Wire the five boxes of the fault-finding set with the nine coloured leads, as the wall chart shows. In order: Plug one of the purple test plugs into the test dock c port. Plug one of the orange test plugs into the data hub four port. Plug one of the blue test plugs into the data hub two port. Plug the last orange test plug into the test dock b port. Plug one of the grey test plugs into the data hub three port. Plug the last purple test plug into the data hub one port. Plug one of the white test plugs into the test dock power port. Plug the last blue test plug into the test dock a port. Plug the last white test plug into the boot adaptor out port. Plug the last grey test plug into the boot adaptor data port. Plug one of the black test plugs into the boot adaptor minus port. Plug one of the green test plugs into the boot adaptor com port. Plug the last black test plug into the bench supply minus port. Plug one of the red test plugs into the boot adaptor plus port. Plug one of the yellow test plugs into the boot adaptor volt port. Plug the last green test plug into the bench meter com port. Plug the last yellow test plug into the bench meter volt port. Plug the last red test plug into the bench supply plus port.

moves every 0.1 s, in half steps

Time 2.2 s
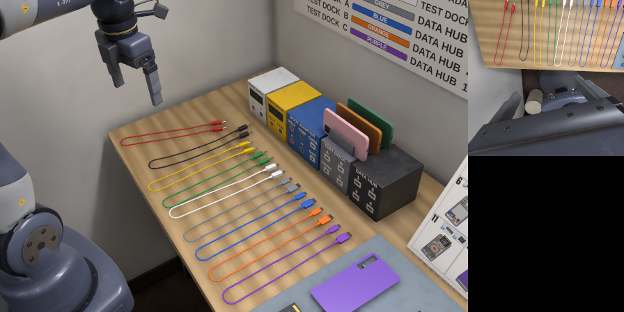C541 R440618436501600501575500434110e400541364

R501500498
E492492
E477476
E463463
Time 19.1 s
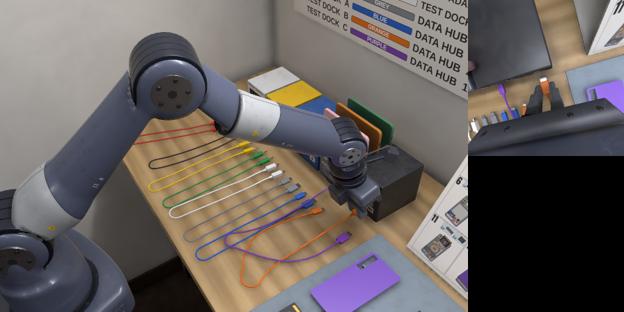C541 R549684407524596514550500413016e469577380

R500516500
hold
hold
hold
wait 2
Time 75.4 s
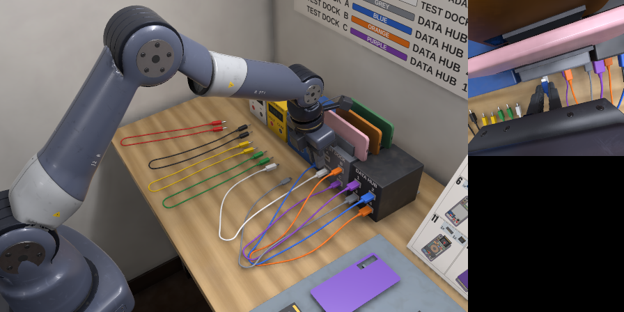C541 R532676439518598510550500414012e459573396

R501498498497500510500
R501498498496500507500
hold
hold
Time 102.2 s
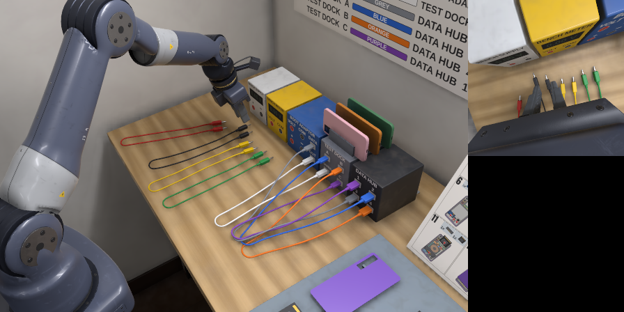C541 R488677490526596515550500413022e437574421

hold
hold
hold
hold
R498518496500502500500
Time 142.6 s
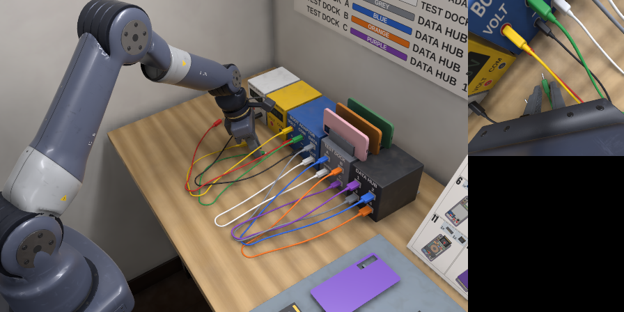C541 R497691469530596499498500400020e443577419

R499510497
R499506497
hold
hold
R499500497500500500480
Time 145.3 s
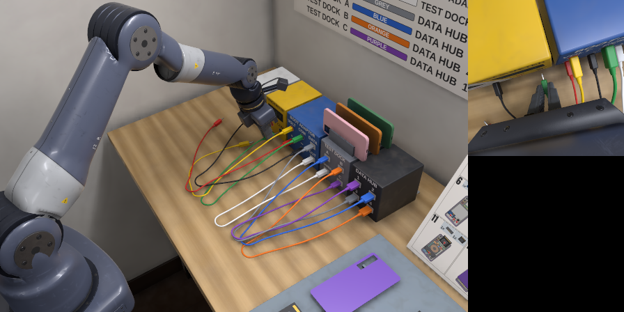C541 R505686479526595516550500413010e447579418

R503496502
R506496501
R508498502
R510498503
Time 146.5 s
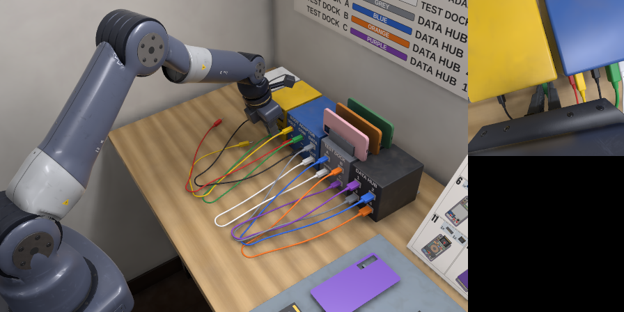C541 R509686482525596515550500413010e449583420

R522496510
R517496507
hold
R516496509505500496500
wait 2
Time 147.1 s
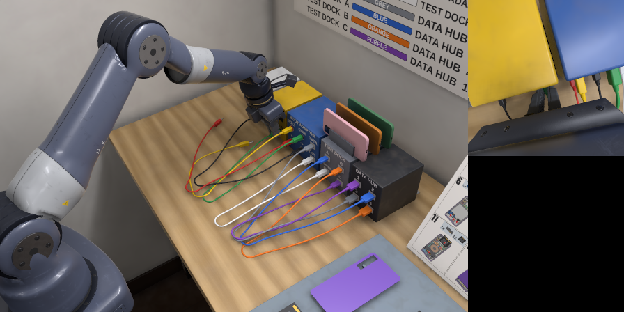C541 R509686482524596514550500413010e450584420

R507496504
R500498500503500495510
hold
hold
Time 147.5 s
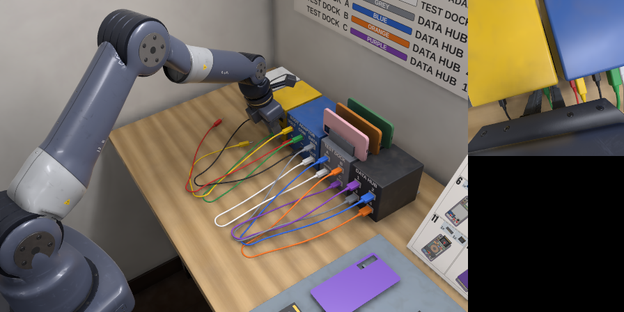C541 R510686482526595515550500413020e449583420

hold
R497494498
R497478498
R499458497
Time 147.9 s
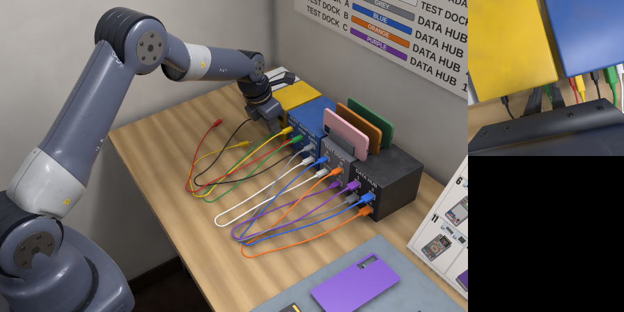C541 R509684482526595516550500413020e449581419

R497438498
R488426497500502500500
R462430494500508500500
R434448490499516502500
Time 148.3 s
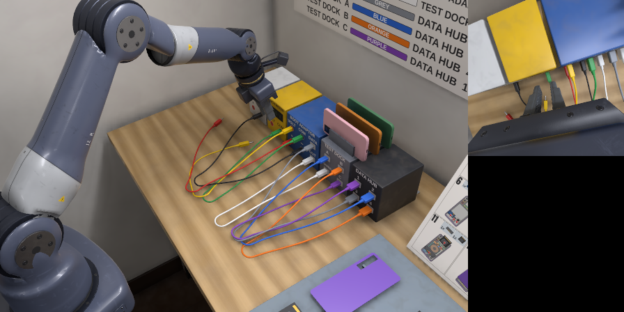C541 R505670482527595515548500412020e443573415

R418478489499520502500
R416502488499520502500
R438528492499514502500
R465546493500508500500
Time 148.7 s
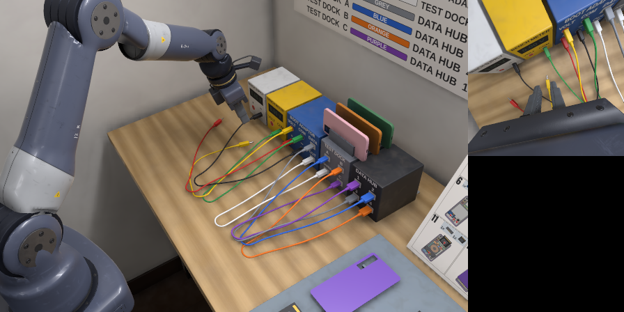C541 R489671480528595511535500406020e435567415

R486546496
R495532497
R501514498500500500500
hold
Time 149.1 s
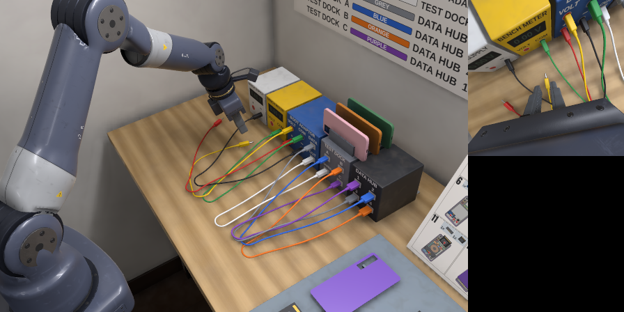C541 R488678480528595510534500406020e436570417

hold
R499498497
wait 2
R498512499500508500500
R497526498500516500500
R497540498500516500500
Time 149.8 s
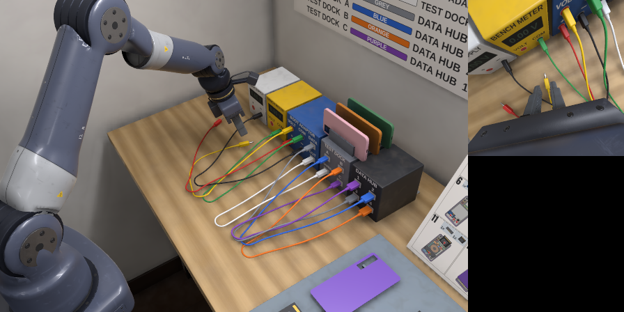C541 R487681480528596509529500404020e436571419

R497544498500512500500
R498538499500508500500
R498528499
R499520497
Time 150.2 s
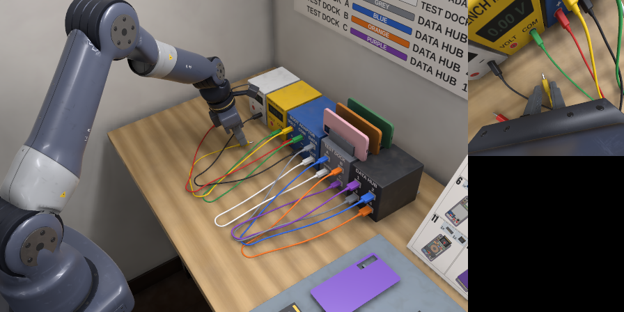C541 R487689480529596507523500403020e438576422

R499516497
R501510498
R501506498
R499502497
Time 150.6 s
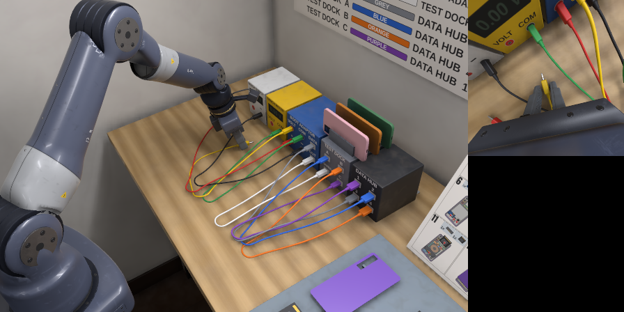C541 R487692480529596507523500403020e438578423

R499500497500500500480
hold
hold
hold
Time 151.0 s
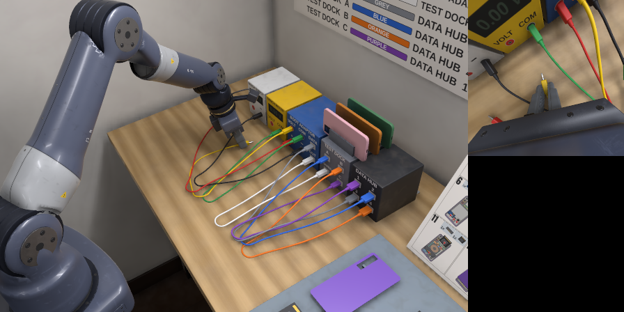C541 R487692480529596507523500403010e438578423

hold
hold
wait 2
R506486501500490500500
R514472508500480500500
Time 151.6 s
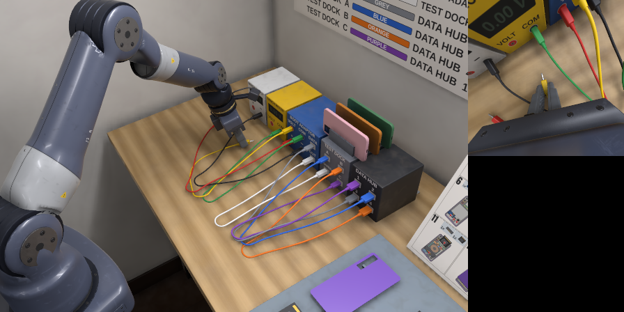C541 R487691480528596508526500403010e438577423

R522468518500474500500
R529474522500472500500
R534486525502472501500
R539494525503476499500
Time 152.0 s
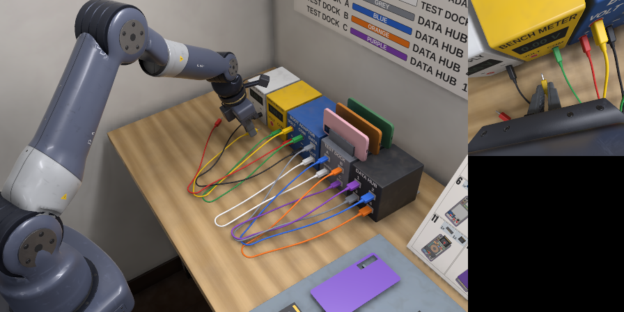C541 R493686485526596513544500410010e441578422

R536498521503486499500
R524500514
R513500505
R504498500
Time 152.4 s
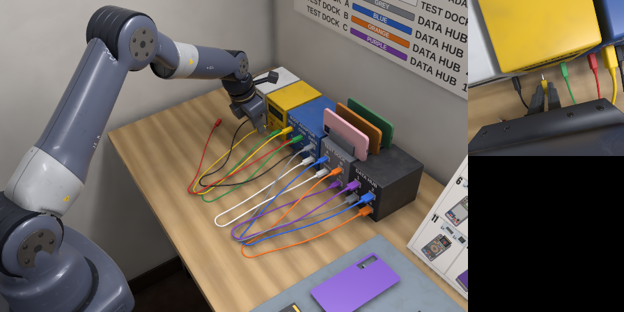C541 R499686489526595516550501413010e444582423

hold
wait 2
R501498498
R504496500
R508496502
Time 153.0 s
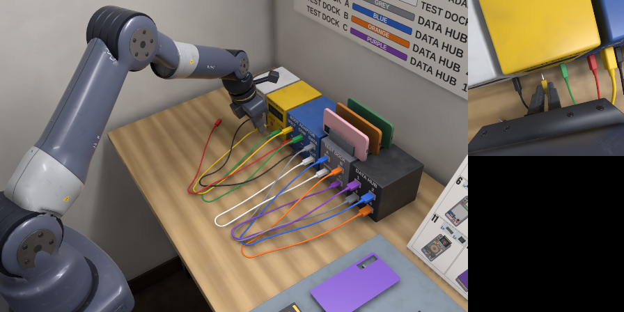C541 R500686489526595516550501413010e444582423

R508498502
R508500502
R509498505
R509498505
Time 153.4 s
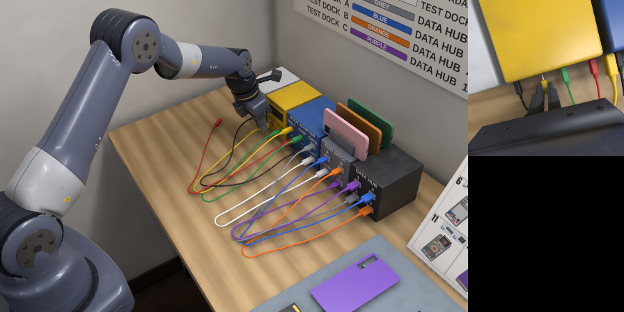C541 R501686490525596515550501413010e445584423

R511496504501498498500
R513496505
R513496505501500498500
R513496505
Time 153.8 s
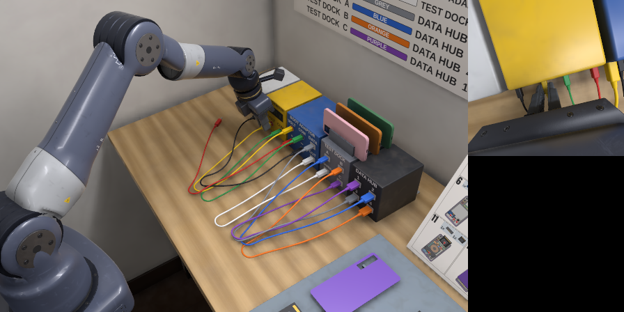C541 R503686491525596515550500414010e446585424

R517496507
R518496508
R520496509
R517496507
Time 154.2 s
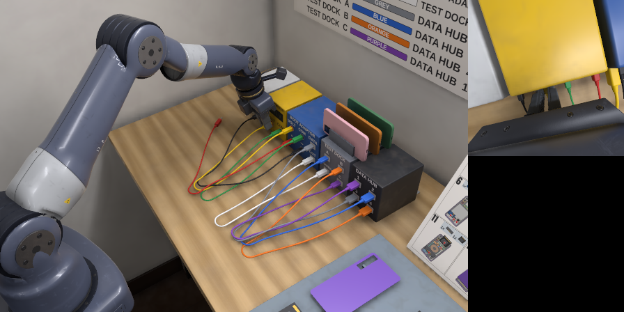C541 R504686491524596514550500414010e447587424

hold
hold
R509498505
R500498500503500495510
hold
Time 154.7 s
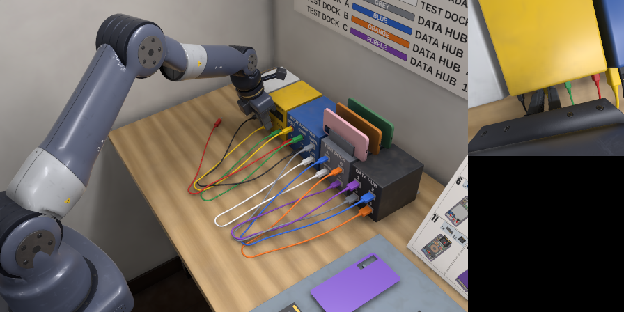C541 R504686491525596515550500414015e447586424

hold
R497498498
R497494498
R498480499
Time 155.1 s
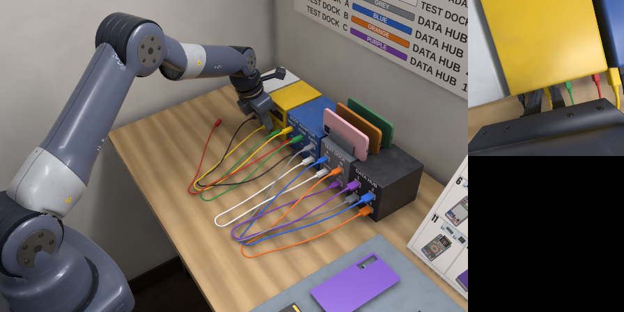C541 R504686492526595515550500414020e446585424

R496464500500498500500
R473458510500490500500
R450462522500480500500
R433478532500472500500
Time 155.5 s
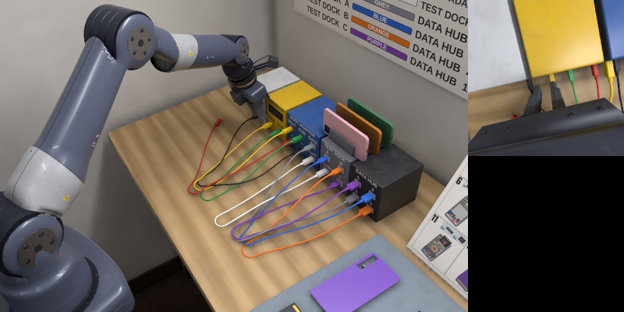C541 R498678494525595517557500418020e442580423

R422492538500468500500
R417500540500466500500
R415500538501466503500
R425500533501470503500
